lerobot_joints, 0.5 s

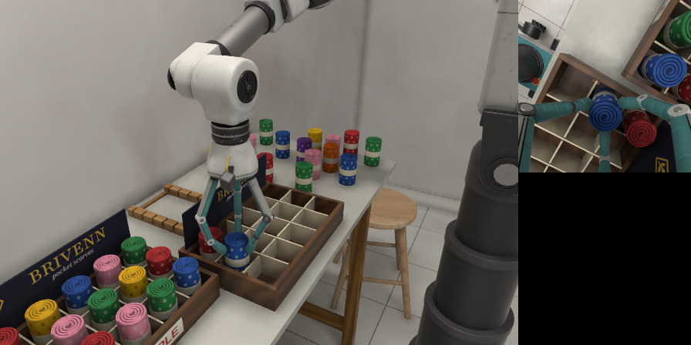R joints 81 0 -110 84 -98 69 -93, 380 164 84, 0 1 -100, 100 1 0, 38, tips 0 -25 198, 22 13 199, -22 13 199. Torso joints 487. Base. Camera 28 640 531, 48 -75 -46, -85 -53 -2
{"j1.pos": 81.1, "j2.pos": -0.4, "j3.pos": -110.2, "j4.pos": 84.4, "j5.pos": -97.5, "j6.pos": 69.0, "j7.pos": -92.9, "grip.pos": 22, "thumb_x.pos": 0.0, "thumb_y.pos": -24.9, "thumb_z.pos": 198.3, "index_x.pos": 22.2, "index_y.pos": 13.3, "index_z.pos": 198.9, "middle_x.pos": -22.4, "middle_y.pos": 13.1, "middle_z.pos": 199.2, "t1.pos": 486.8, "forward.pos": 0.0, "left.pos": 0.0, "turn_left.pos": 0.0}

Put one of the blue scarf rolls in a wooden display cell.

{"j1.pos": 80.2, "j2.pos": -0.5, "j3.pos": -110.8, "j4.pos": 83.7, "j5.pos": -98.3, "j6.pos": 68.2, "j7.pos": -93.1, "grip.pos": 23, "thumb_x.pos": 0.0, "thumb_y.pos": -26.4, "thumb_z.pos": 198.4, "index_x.pos": 23.1, "index_y.pos": 14.1, "index_z.pos": 199.0, "middle_x.pos": -23.4, "middle_y.pos": 13.5, "middle_z.pos": 199.1, "t1.pos": 486.8, "forward.pos": 0.0, "left.pos": 0.2, "turn_left.pos": 0.0}
